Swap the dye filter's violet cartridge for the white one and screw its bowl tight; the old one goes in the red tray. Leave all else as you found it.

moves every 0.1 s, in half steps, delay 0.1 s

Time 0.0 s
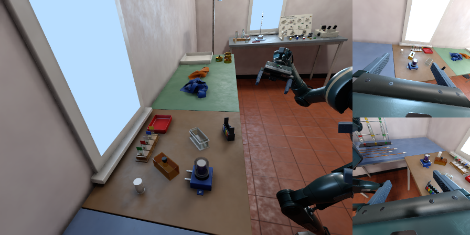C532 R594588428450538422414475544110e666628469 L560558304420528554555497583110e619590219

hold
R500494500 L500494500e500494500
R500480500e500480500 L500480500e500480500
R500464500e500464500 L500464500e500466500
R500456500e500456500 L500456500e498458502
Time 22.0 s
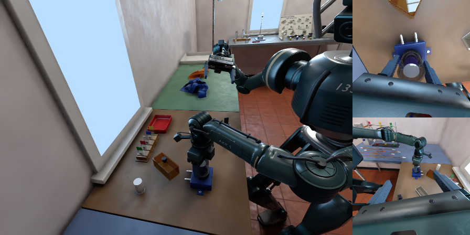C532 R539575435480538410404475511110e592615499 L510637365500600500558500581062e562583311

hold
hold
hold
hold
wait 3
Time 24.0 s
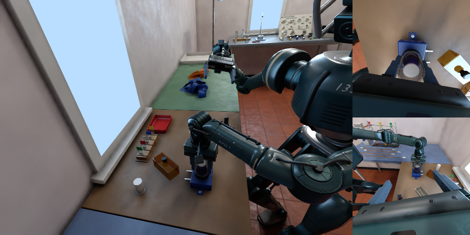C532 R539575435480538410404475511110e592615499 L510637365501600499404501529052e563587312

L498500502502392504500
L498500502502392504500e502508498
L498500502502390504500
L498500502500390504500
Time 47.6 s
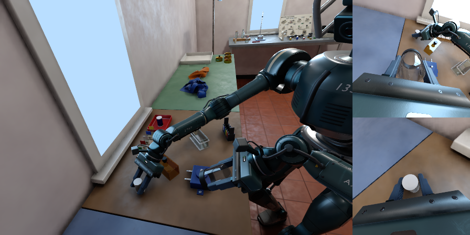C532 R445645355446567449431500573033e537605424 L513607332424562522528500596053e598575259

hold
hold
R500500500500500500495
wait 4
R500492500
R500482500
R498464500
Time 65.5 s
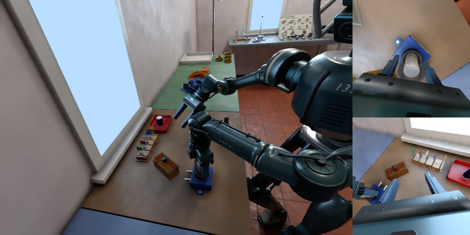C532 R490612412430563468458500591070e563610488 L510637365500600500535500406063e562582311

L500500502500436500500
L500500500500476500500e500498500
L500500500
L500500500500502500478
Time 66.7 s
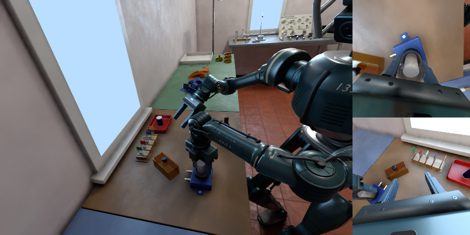C532 R490612412430563468458500591070e563609488 L510637365500600500558500418053e562583311

L500500500500612500500
L500500500500612500500
L500500500498610500500
L500500500498610500500e500492500
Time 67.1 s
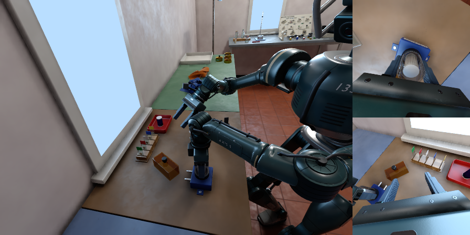C532 R490612412430563468458500591070e563609488 L510637365500600500478500403052e562582311

L500500500498610500500
L500500500498610500500
L500500500498610500500
L500500500498612502500e498490500
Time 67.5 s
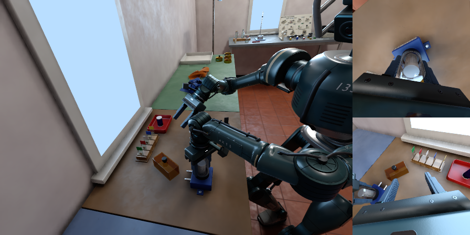C532 R490612412430563468458500591070e563609488 L510637365500600501413501451052e562581311

L500500500498612502500
L498500500498610502500
L498500500498610502500
L498500500498612502500e500494500
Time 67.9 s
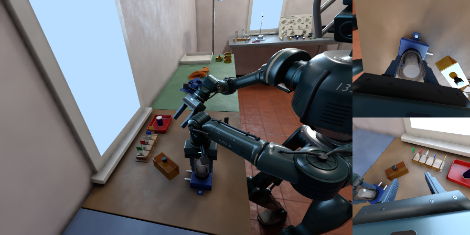C532 R490612412430563468458500591070e563609488 L510638365501600501405501532052e562580311

L498500500498612502500
L498500500498610502500
L498500500498610502500e500494500
L498500500498610502500
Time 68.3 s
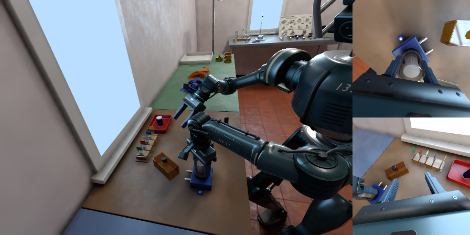C532 R490612412430563468458500591070e563609488 L510638365501600500460500592052e562579311

L498500500500612502500
L498500500500612502500e500494498
L498500500500604502510
L498500500500564502500
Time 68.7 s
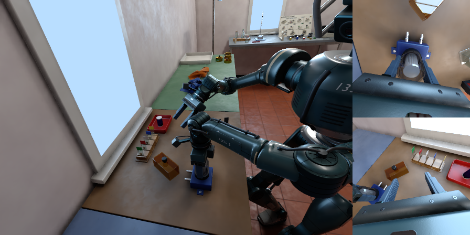C532 R490612412430563468458500591070e563609488 L510638365501600500541500591052e562578311

L498500502500522502500
hold
hold
L500500500500500502500
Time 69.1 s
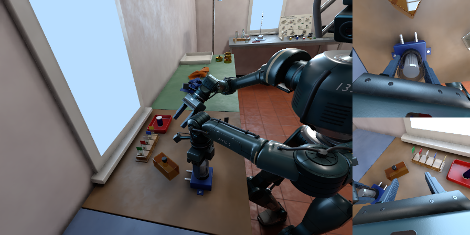C532 R490612412430563468458500591070e563609488 L510638365501600500558500582062e562578311

L500500500500492502500
L500500498500452500500
L500500500500412500500e502498498
L500500500500394500500
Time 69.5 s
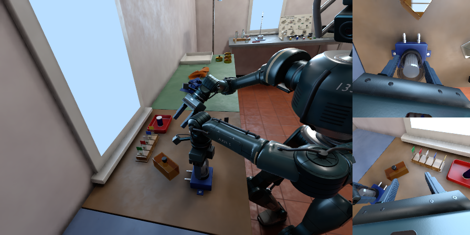C532 R490612412430563468458500591070e563609488 L510638365500600500536500593062e562578311

L500500500500390500500
L500500500502388500500
L500500500502388500500e500500498
L500500500500390500500
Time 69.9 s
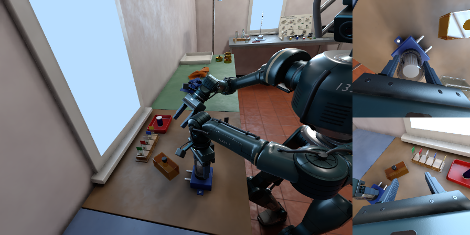C532 R490612412430563468458500591070e563609488 L510638365500600500455500589062e562579311

L500500500500390500500
L500500500500390500500
L500500498500390500500e500500500
L500500500500390500500
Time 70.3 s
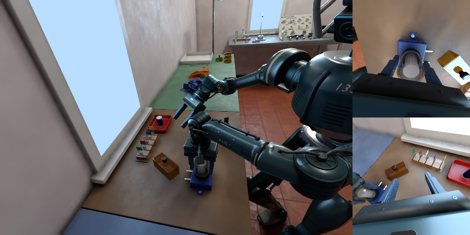C532 R490612412430563468458500591070e563609488 L510638365500600500404500527062e562580311

L500500500502388502500
L500500500502388500500
L500500500502390500500e500498498
L500500502500390500500
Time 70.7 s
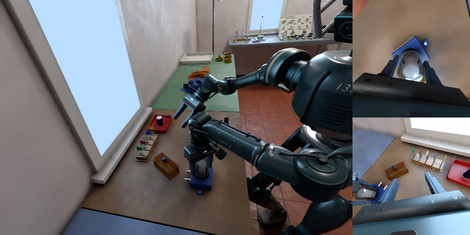C532 R490612412430563468458500591070e563609488 L510637365500600501416500446062e562581311

L500500500500390500500
L500500500502388500500
L500500498502388500500
L500500500500390500500e502502500
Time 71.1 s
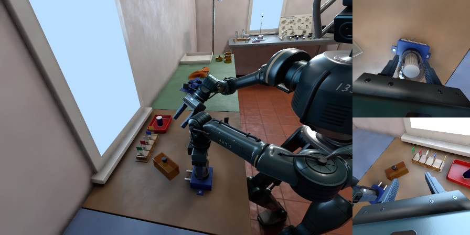C532 R490612412430563468458500591070e563609488 L510638365500600500484500401062e562582311

L500500500500390500500
L500500500502390500500
L500502500502398500500
L500500500500436500500e502500498
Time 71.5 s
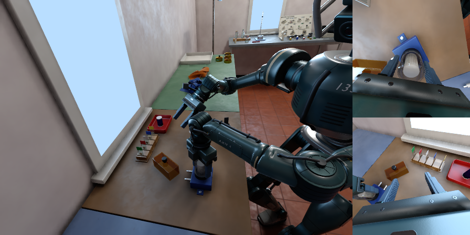C532 R490612412430563468458500591070e563609488 L510638365500600500562500421062e562583311

L500500500500478500500
L500500500500496500500
L500500500500500500478
hold
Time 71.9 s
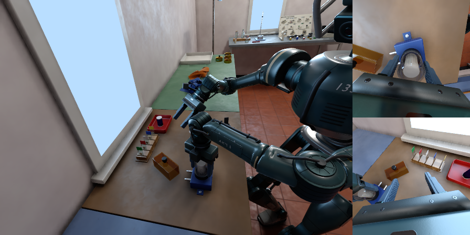C532 R490612412430563468458500591070e563609488 L510638365500600500576500434062e562583311

hold
hold
hold
hold
L500500502500542500500
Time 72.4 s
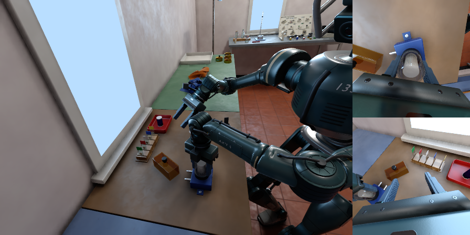C532 R490612412430563468458500591070e563609488 L510638365500600500575500434053e562583311

L500500502500586500500
L500500502500602500500
L500500500500602500500e498488498
L500500500498602500500
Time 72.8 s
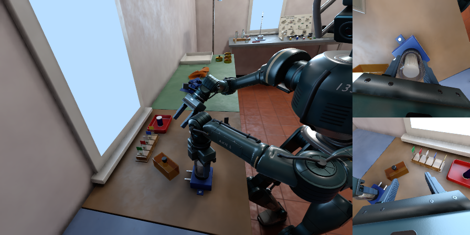C532 R490612412430563468458500591070e563609488 L510638365500600500534500406053e562583311

L500500500498602500500
L500500500498600500500
L500500500498600500500
L500500500498602500500e498488502
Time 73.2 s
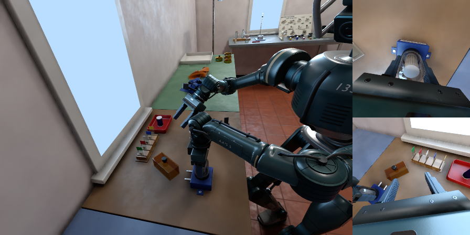C532 R490612412430563468458500591070e563609488 L510638365500600501459501409053e562582311

L500500500498602500500
L500500500498602502500
L500500500498602502500
L500500500498602502500
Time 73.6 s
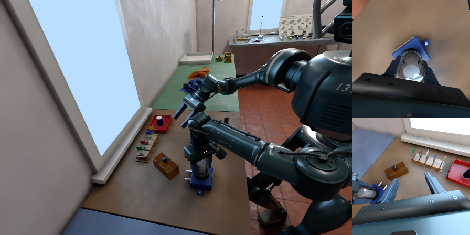C532 R490612412430563468458500591070e563610488 L510638365501600501407501463053e562580311

L498500500498602502500
L498500500498602502500e500490500
L498500500498602502500
L498500500498602504500
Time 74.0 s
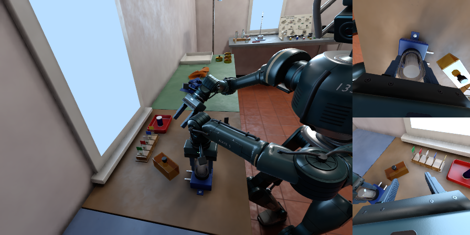C532 R490612412430563468458500591070e563609488 L510638365501600501407501538053e562580311

L498500500498600504500
L498500500498602504500e498492500
L498500500500602502500
L498500500500602502500
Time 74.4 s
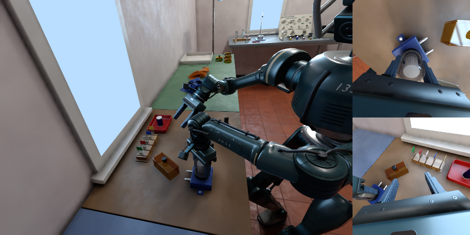C532 R490612412430563468458500591070e563610488 L510638365501600500460500592053e562579311

L498500500500602502500
L498500500500600502500e500494498
L498500500500594502510
L498500502500560502500
